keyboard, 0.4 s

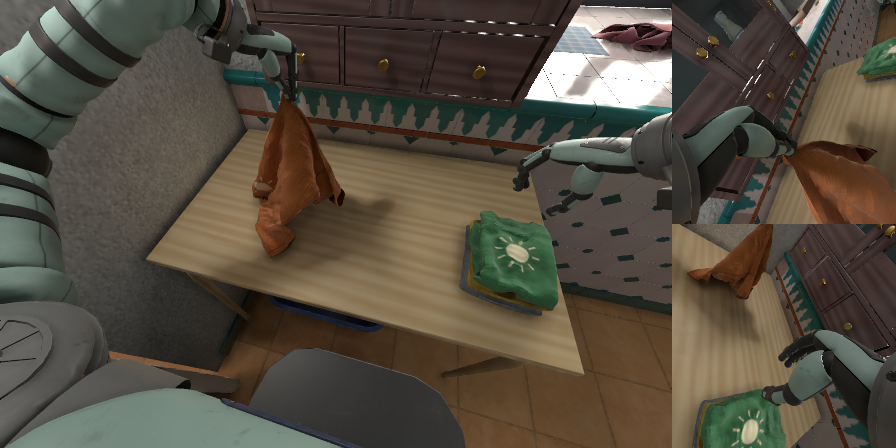R 290 279 243, -1 100 0, -43 0 90, 41, tips 13 12 104, 17 66 105, 3 66 105. L -89 212 431, 10 99 10, -76 14 -64, 0, tips 11 -39 105, 19 -44 106, 4 -41 107. Base. Head 15 48. Camera 1369, -2 81 58, 100 3 0

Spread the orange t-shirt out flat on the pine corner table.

L> d13 r14 s1 i1 q4 l1
